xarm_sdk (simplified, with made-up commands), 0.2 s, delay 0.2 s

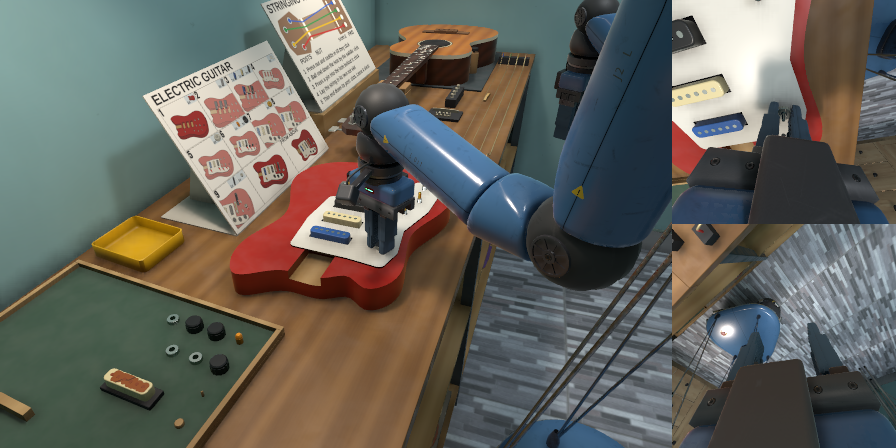R 355 -385 114, 1 0 -100, -5 -100 0, 60. L 428 139 65, 0 0 -100, -100 4 0, 16. Base. Camera 8 630 529, 61 -57 -55, -70 -71 -4
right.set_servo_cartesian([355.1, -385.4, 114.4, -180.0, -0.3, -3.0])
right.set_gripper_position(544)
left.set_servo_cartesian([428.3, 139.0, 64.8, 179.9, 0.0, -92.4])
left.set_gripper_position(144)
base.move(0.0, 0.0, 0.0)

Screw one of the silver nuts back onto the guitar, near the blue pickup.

right.set_servo_cartesian([355.5, -385.8, 114.2, -180.0, -0.3, -3.0])
left.set_servo_cartesian([427.7, 138.6, 64.5, 179.8, 0.0, -143.8])
left.set_gripper_position(0)
base.move(0.0, -0.1, 0.0)
